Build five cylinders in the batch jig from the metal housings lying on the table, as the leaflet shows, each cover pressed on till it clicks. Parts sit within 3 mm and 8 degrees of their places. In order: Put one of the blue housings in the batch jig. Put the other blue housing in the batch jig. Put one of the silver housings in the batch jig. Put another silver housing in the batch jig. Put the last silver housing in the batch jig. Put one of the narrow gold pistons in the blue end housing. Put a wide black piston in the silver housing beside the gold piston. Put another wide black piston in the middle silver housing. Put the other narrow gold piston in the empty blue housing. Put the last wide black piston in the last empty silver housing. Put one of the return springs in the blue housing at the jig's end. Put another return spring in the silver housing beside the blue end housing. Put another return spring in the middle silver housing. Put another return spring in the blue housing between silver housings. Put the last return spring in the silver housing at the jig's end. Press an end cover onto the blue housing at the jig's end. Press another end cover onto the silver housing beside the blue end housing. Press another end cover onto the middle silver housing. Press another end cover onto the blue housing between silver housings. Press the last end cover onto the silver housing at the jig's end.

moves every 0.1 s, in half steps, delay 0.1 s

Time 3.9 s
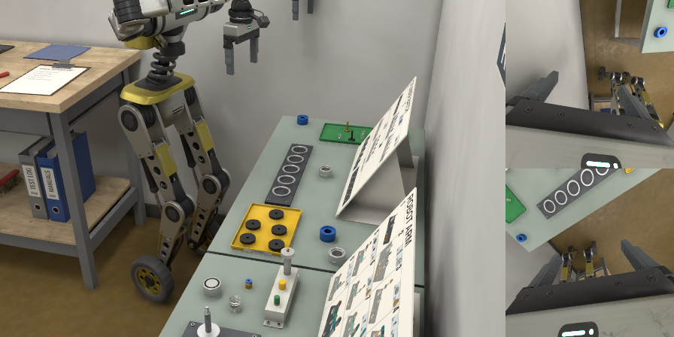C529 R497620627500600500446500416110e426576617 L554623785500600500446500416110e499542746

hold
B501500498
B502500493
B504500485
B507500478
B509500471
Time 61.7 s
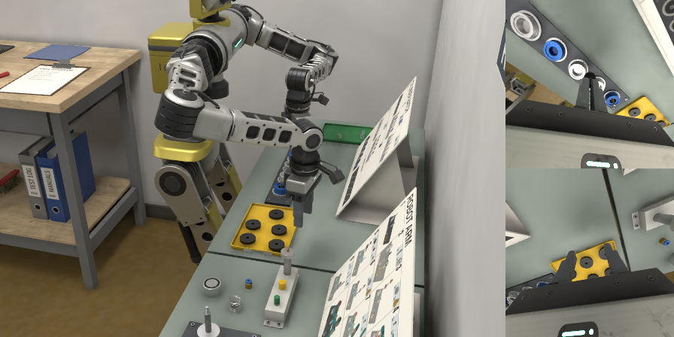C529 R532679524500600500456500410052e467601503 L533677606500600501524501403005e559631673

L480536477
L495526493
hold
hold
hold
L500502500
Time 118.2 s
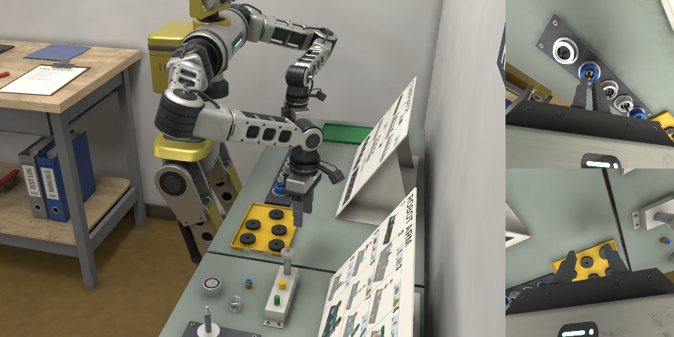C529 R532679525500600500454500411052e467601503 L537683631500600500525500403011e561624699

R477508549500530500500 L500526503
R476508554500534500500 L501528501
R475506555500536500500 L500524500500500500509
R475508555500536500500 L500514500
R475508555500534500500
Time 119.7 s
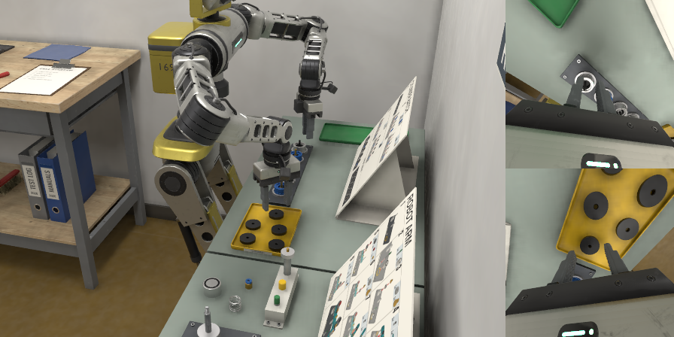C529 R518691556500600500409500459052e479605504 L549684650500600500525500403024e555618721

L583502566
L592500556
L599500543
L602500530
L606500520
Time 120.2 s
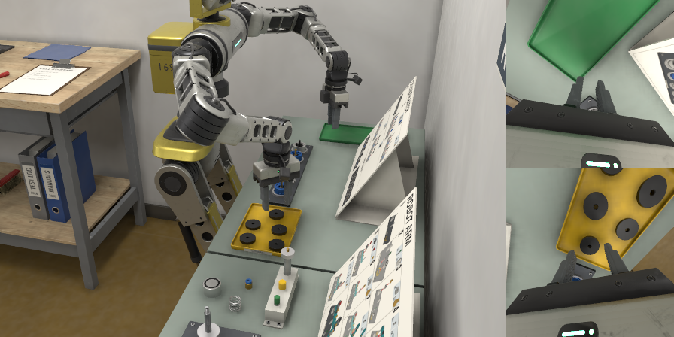C529 R518690556500600500409500459052e478605504 L573684667499600500525500403024e548613733

L608500514e525492469
L607500510
L607498510
L607500510500500497500
L605502508
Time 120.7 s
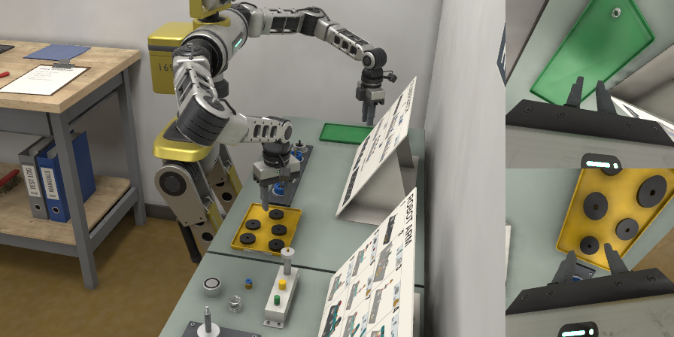C529 R518690556500600500409500459052e478605504 L602683670499600500525500403024e555613723

L597504509
L590508508
L565520505
L533538502
L510538501
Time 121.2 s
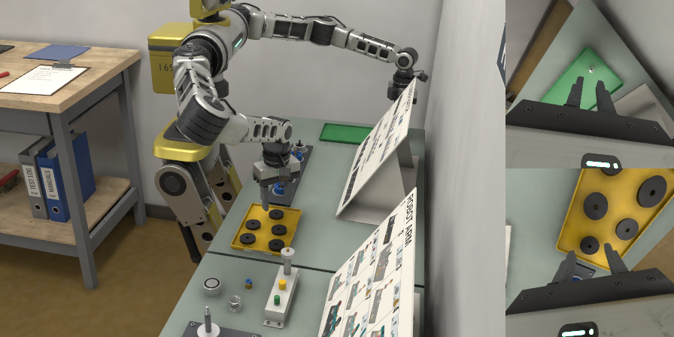C529 R518690556500600500409500459052e478605504 L626686672499600499525499403024e563616703

L503520500
L501504499
hold
hold
L499516499
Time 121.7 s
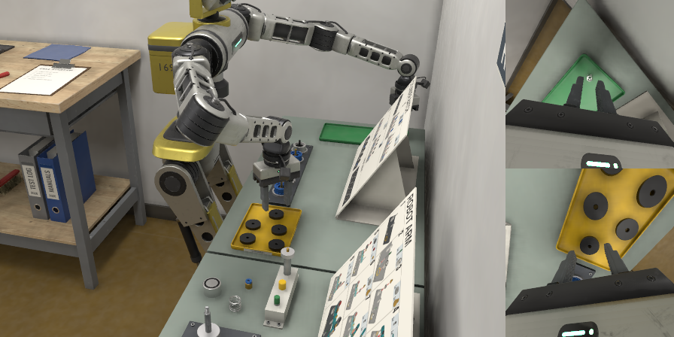C529 R518690556500600500409500459052e478605504 L628690673500600500524500403024e563619699

L499528499
L500528497
L501518499
hold
hold
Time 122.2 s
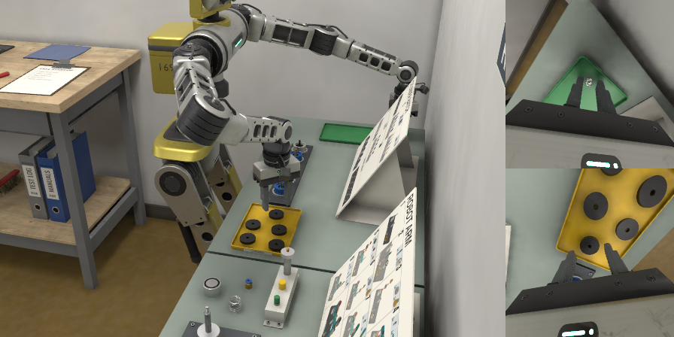C529 R518690556500600500409500459052e478605504 L628696672500600500525500403024e562622697

L500500500500500500484
hold
hold
hold
L500496500
L500478500
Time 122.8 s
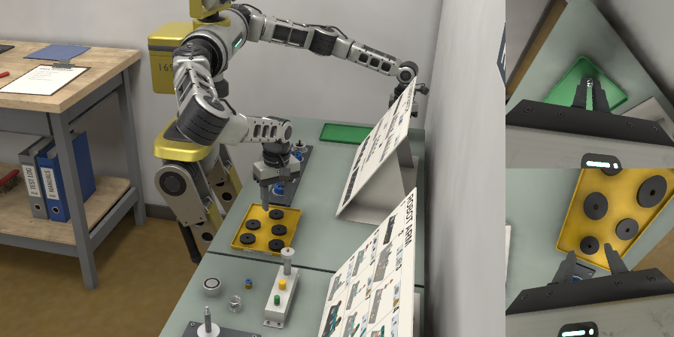C529 R518690556500600500409500459052e478605504 L628696672500600500524500403011e562622697

L497454500e501470525
L477436498e496458555
L450434496
L422458494
L400484491
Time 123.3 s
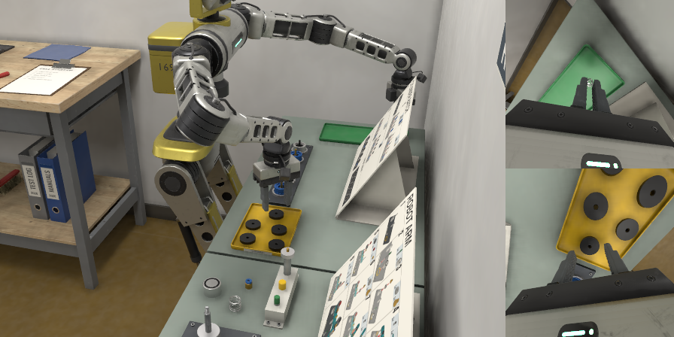C529 R518691556500600500409500459052e478605504 L622684672500600500524500403011e561614708

L390498490
L390502490e468492560
L390502490
L392500489
L392502489
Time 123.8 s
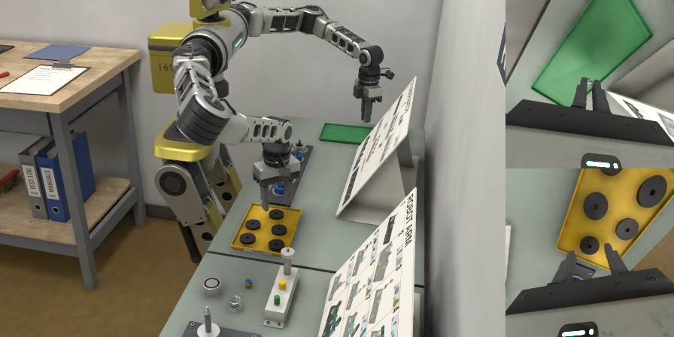C529 R518690556500600500409500459052e478605504 L594681670501600500524500403011e553612727

L393502485
L394502477
L396502469e499500501
L401502457e512506484
L408500447
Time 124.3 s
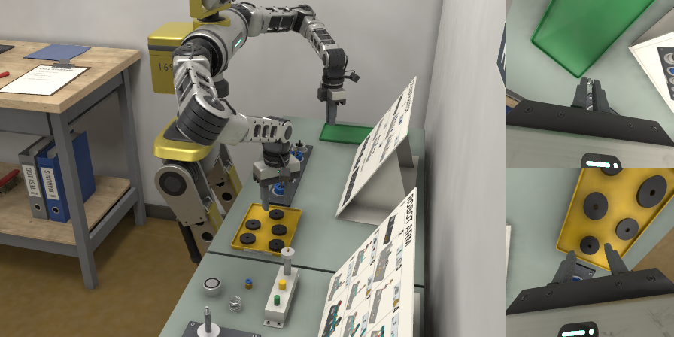C529 R518690556500600500409500459052e478605504 L565682665501600500525500403011e548612733

L413500438
L421500435
L440506447
L463510464
L483508482
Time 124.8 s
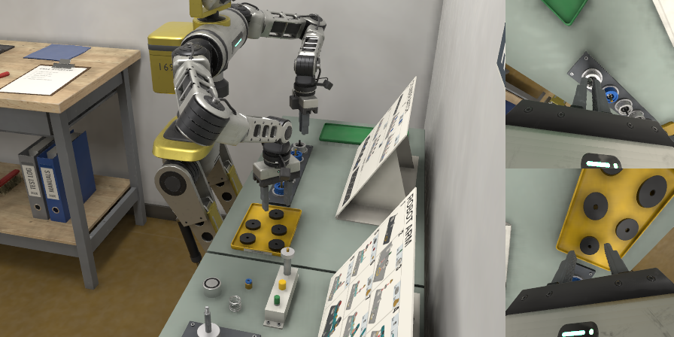C529 R518690556500600500409500459052e478605504 L543682649501600500524500403011e556618720

hold
hold
L500500500
R500502500
R500512500 L500506500
R500524500501500501500 L501514501
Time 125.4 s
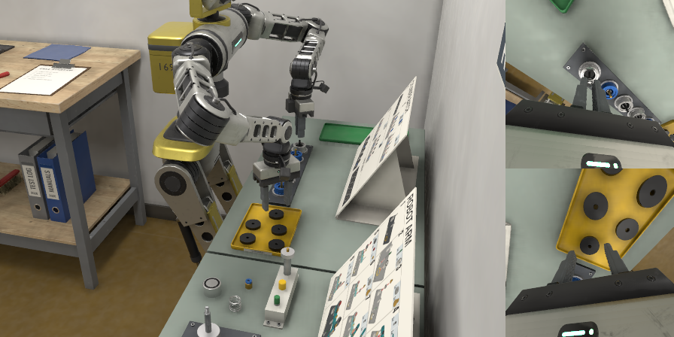C529 R518691556500600500409500459052e478605504 L541683647500600500525500403011e557620717

R500526500 L501520501
R500522500 L500524500
R500516500 L500526500e500506497
R501512499 L499526501
L500514500
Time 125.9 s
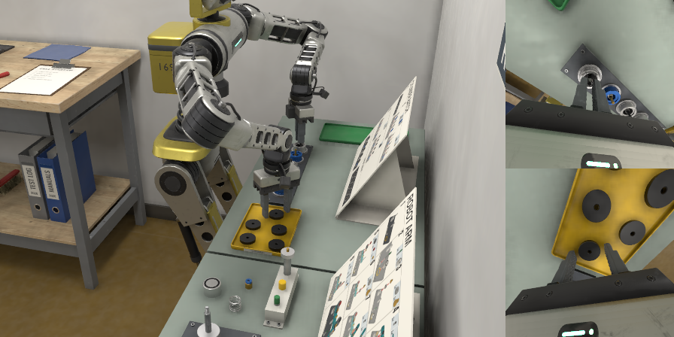C529 R518696556500600500409500459052e481607504 L541689647500600500524500403011e556622717

R500502500
L500500500
R500500500500500500460 L500500500500500500509
R500500500500500500460
R500500500500500500461
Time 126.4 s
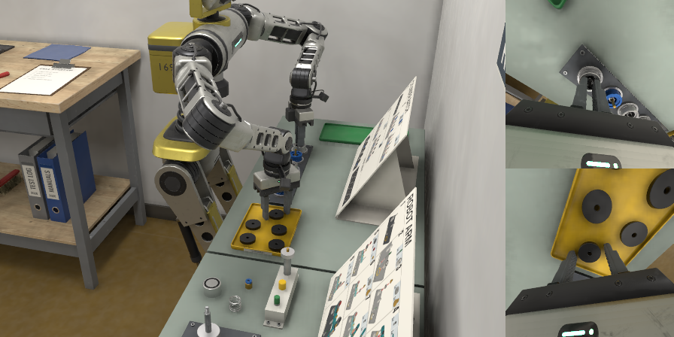C529 R518697556500600500409500459039e481607505 L541690647500600500524500403013e556623717

hold
hold
hold
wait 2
R500488500 L500490500
R500468500 L501472501
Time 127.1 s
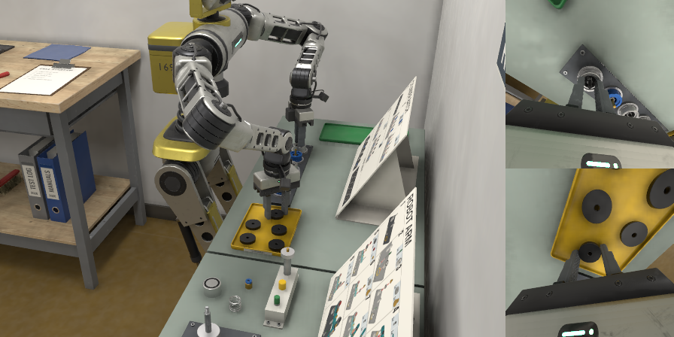C529 R518697556500600500409500459039e481607505 L541690647500600500524500403020e556623717

R506446503 L511464518500502500500
R515430511500498500500 L525466544500508500500
R520440534500496500500 L536474567500512500500
R519470571499494501500 L543482578500512500500
R515494594499490501500 L546488584500512500500
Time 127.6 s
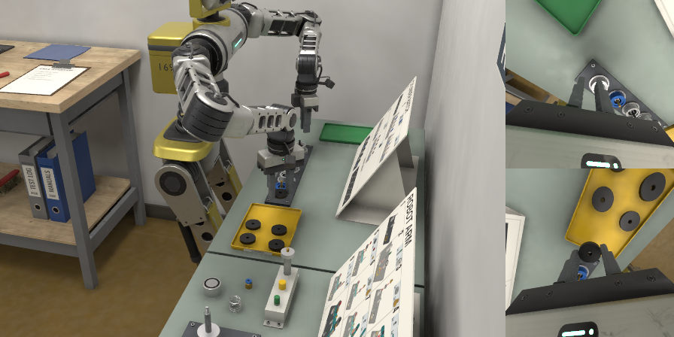C529 R521683561500600500409500458039e481603504 L547682658500600500518500402020e552616727

R506502602500490500500e619508550 L547490585500514500500
R500504586501492499500e596508549 L544488585501514501500e440470561
R499510561 L546486584501512501500e443470551
R500512533503498500500 L546488584500512500500
R502506513 L544490583500514500500
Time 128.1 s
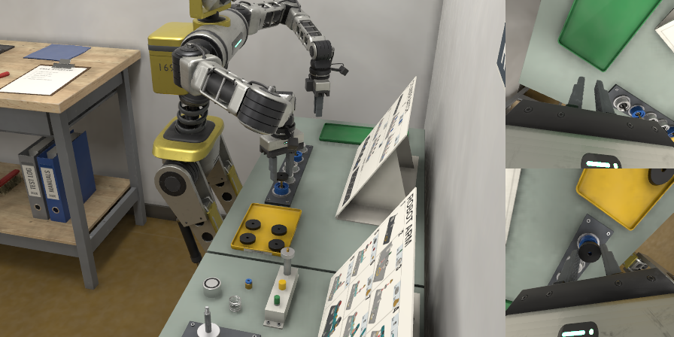C529 R523684583500600500413500451039e508606516 L560679681500600500507500400020e536608746

R500500503 L538490572501512499500
L530492554501508499500
L519496533500506500500
L508498515
hold
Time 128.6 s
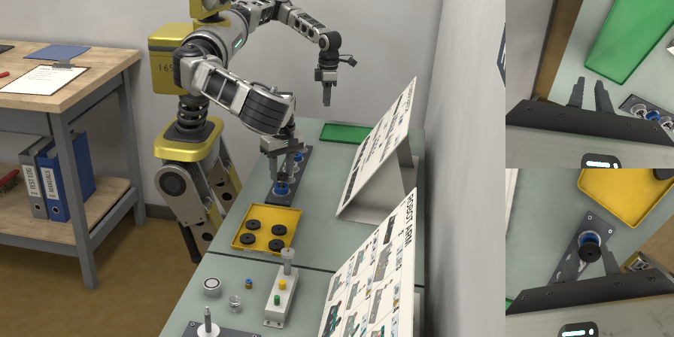C529 R523685584500600501413500451039e509606516 L568677696500600499498499400020e525606752

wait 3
R500502500
R501506499
R501510499
R500510500
R500510500
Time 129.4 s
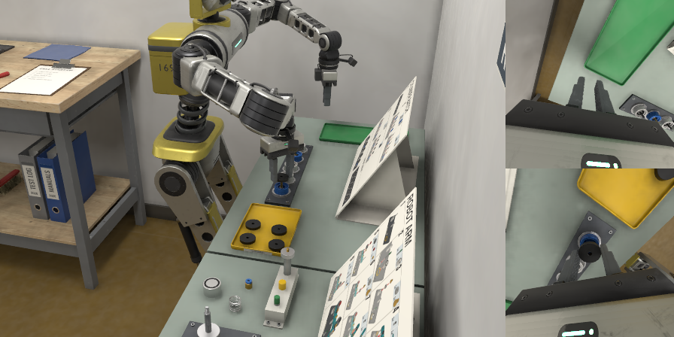C529 R523686583500600501413500451039e509607516 L568677696500600499498499400020e525606752

R500510500
R500508500
hold
hold
hold
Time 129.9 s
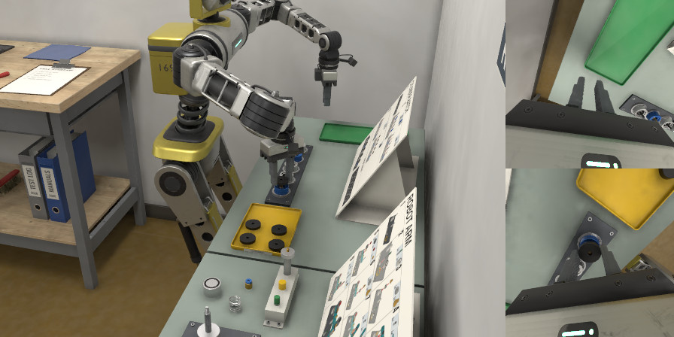C529 R523688584500600501413500451039e509608517 L568677696500600499498499400020e525606752

R500504500
R500508500
R500512500
R500512500
R500512500
R500510500
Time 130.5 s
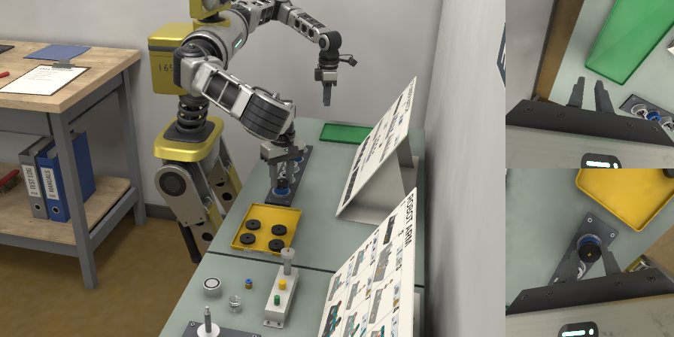C529 R523690583500600500413500451039e510610517 L568677696500600499498499400020e525606752

R500512500
R500516500
R500518500
R500518500
hold
hold
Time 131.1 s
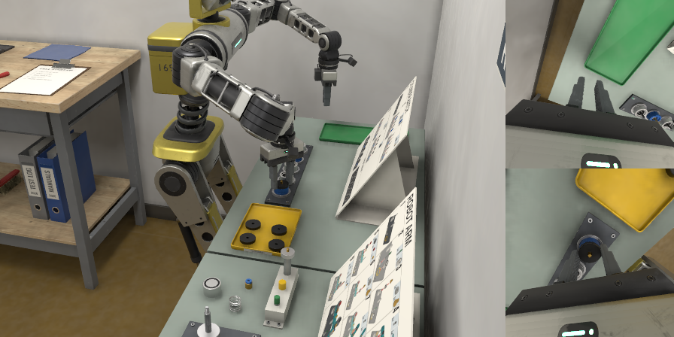C529 R523691583500600500413500451039e510610517 L568677696500600499498499400020e525606752

R500512500
R500506500
hold
hold
R500500500
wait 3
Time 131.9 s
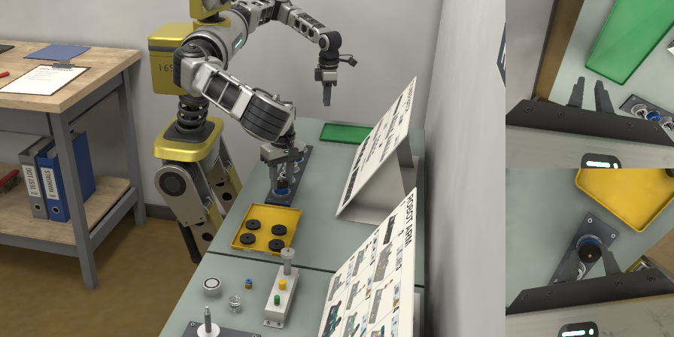C529 R523691583500600501413500451039e510610517 L568677696500600499498499400020e525606752

R500500500500500500510
hold
hold
R500484497
R500466494500500500503
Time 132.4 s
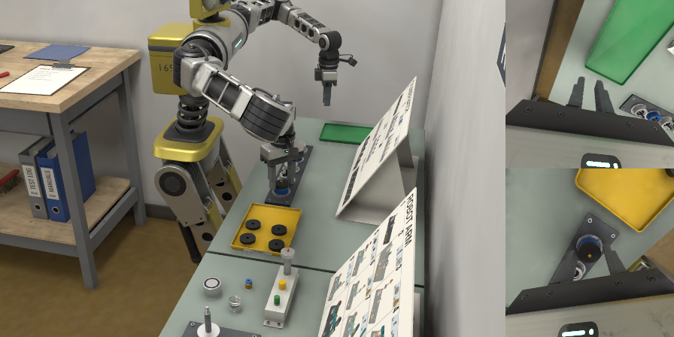C529 R523691583500600500413500451049e510610517 L568677696500600499498499400020e525606752

R497466465500494500500
R495478428500488500500
R491490406500484500500
R490498397499484501500
R490500394499484501500
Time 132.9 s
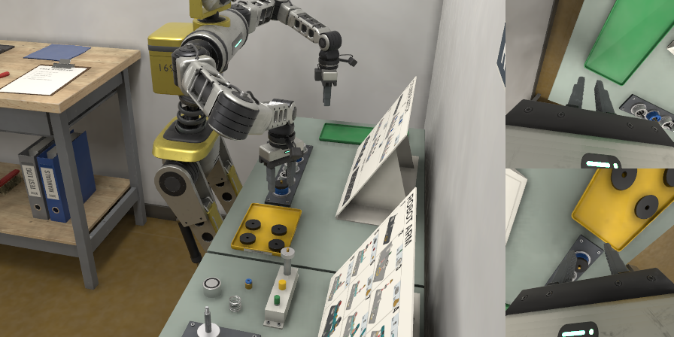C529 R521684567500600501418500443052e493604508 L568677696500600499498499400020e525606752

R491500393499482499500
R492504398499482499500
R492512407499482501500
R494526435499488501500
R497540470
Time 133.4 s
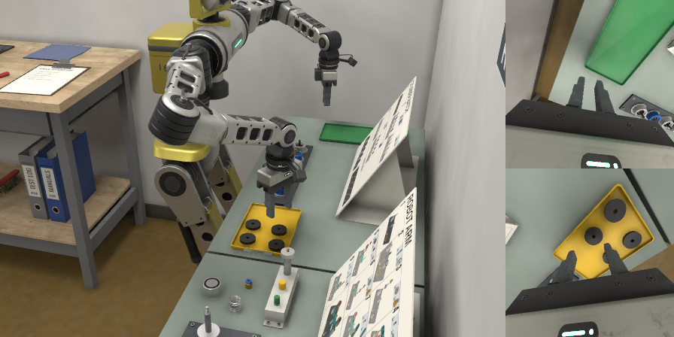C529 R519686540500600500427500431052e464604503 L568677696500600499498499400020e525606752

R501534493
R501514499
hold
hold
R501514501
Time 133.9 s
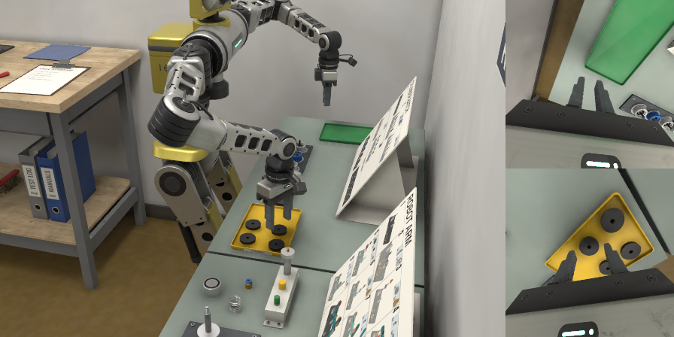C529 R519691538500600500428500431052e464605503 L568677696500600499498499400020e525606752

R503530500499498499500
R503530500
R501518501
R500508500
hold
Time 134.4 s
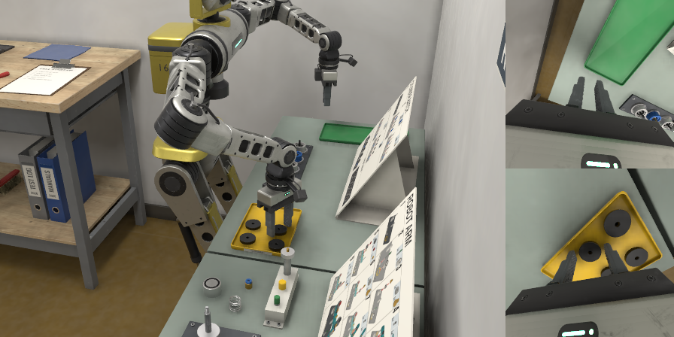C529 R519697538500600499428500430052e467606503 L568677696500600499498499400020e525606752

R500500500
R500500500500500500460
R500500500500500500460
R500500500500500500460
R500500500500500500490
R500496500500500500490
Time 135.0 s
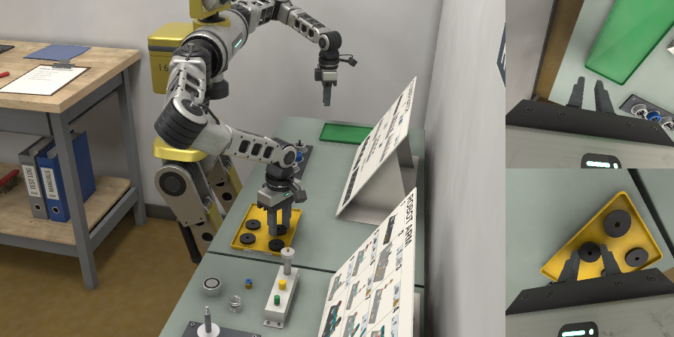C529 R519697538500600499428500430038e467606503 L568677696500600499498499400020e525606752

R500480500500500500490
R500460503
R501442517
R505432537
R508452563
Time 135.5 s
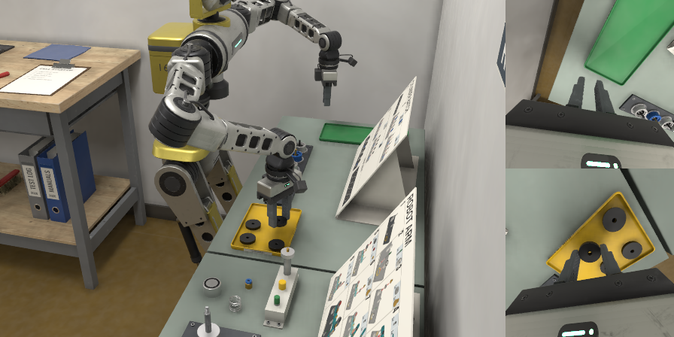C529 R519689540501600499428500430038e464605503 L568677696500600500498500400020e525606752

R512480586
R512498597e604496510
R513500600
R514500598
R514500598
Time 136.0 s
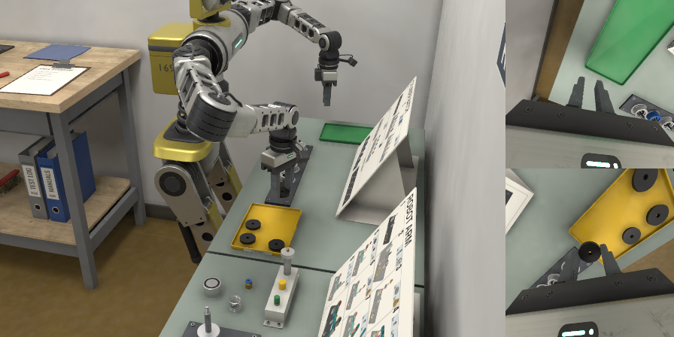C529 R522683562500600499428499430038e486604505 L568677696500600500498500400020e525606752

R514500598
R512500597e603512562
R511500596e596510573
R512500591
R508506569
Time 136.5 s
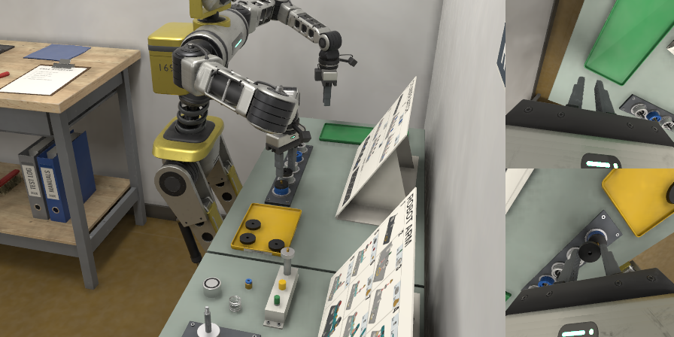C529 R526683589500600499428499430038e515607521 L568677696500600500498500400020e525606752

R505512542
R502510518
hold
hold
hold
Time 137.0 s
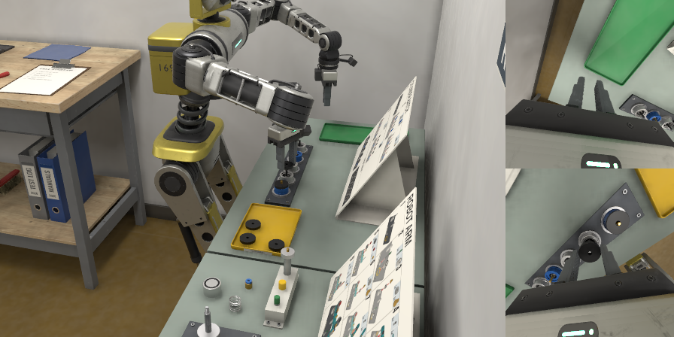C529 R527684600500600499428500430038e524610530 L568677696500600499498499400020e525606752

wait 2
R501504499
R501508499
R501510499
R500510500
R500510500
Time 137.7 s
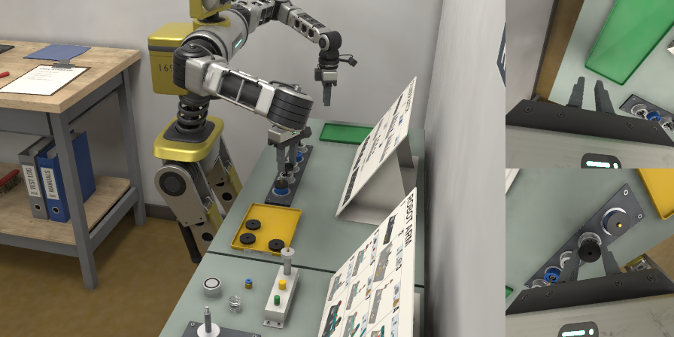C529 R528686599500600499428500430038e524611530 L568677696500600499498499400020e525606752

R500508500
R500504500
R500502500
hold
hold
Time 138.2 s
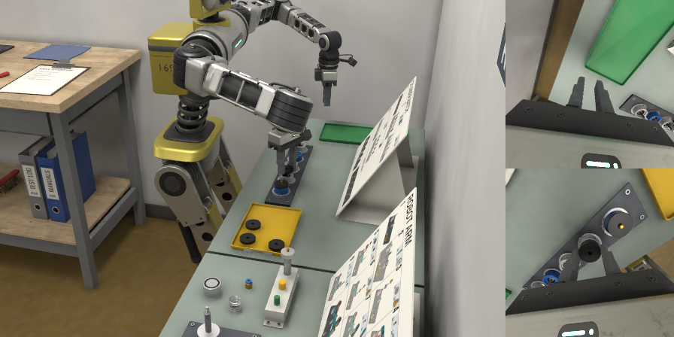C529 R528688599500600499428500430038e524612530 L568677696500600499498499400020e525606752

R500506500
R500510500
R500512500
R500512500
R500512500
R500510500
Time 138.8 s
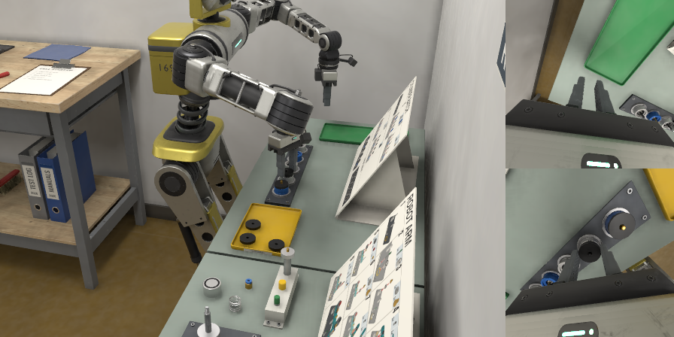C529 R528690599500600499428500430038e524614531 L568677696500600499498499400020e525606752

R500514500
R500516500
R500520500
R500520500
hold
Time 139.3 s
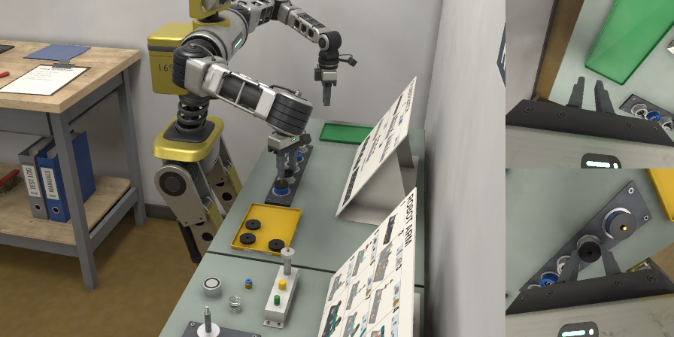C529 R528691599500600499429500430038e524614531 L568677696500600499498499400020e525606752

hold
R500512500
R500506500
hold
hold
R500500500
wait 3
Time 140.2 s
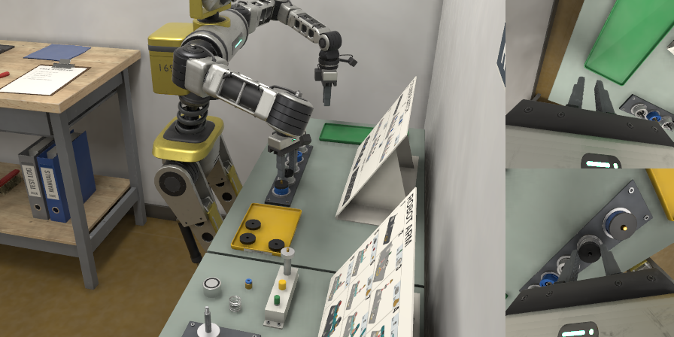C529 R528691599500600499428500430038e524615531 L568677696500600499498499400020e525606752

R500500500500500500511
hold
hold
R500484497
R501466493500500500503
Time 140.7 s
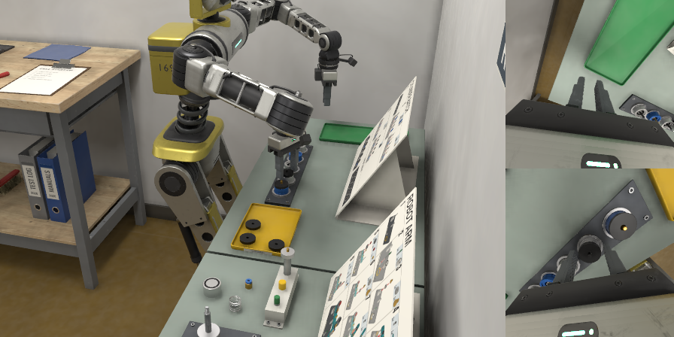C529 R528691599500600499428500430049e524615531 L568677696500600499498499400020e525606752

R502466462
R500478422
R499490400
R500498395501502501500
R501500394
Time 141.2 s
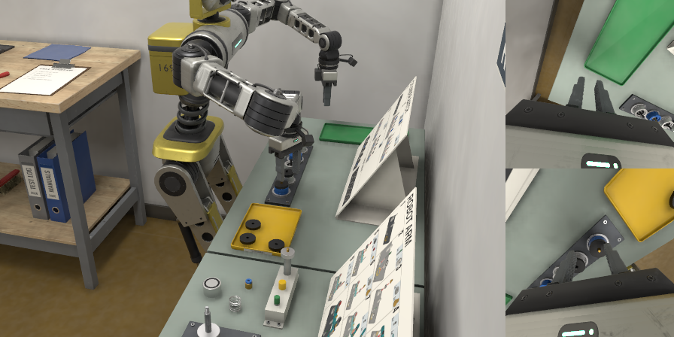C529 R528684582500600500428500430052e511608518 L568677696500600499498499400020e525606752

R500500392
R487500394
R475500399
R454500410
R431502424
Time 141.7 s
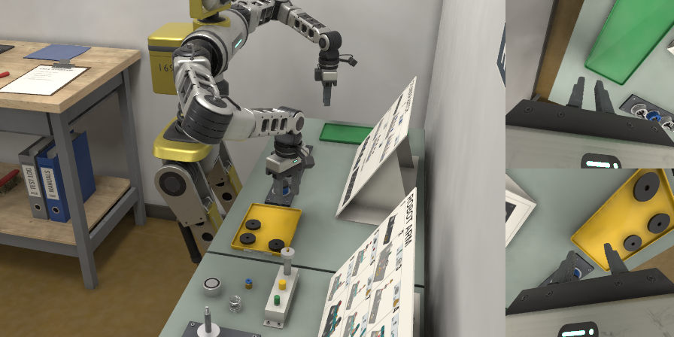C529 R524684554500600501428500431052e480605504 L568677696500600499498499400020e525606752

R414506449
R406510470
R433524485
R469540496
R493534499
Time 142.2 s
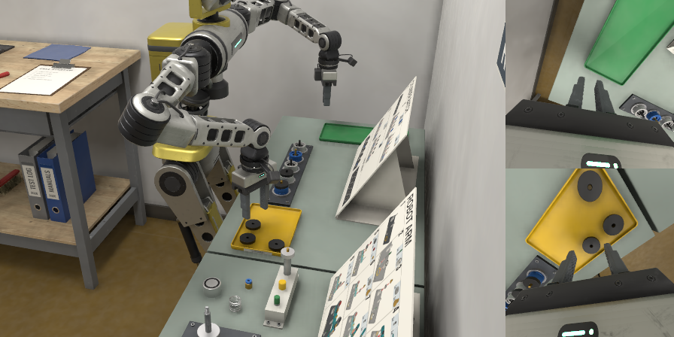C529 R503688544500600500428500431052e449605505 L568677696500600499498499400020e525606752

R500514500
hold
hold
R501516501
R501530501
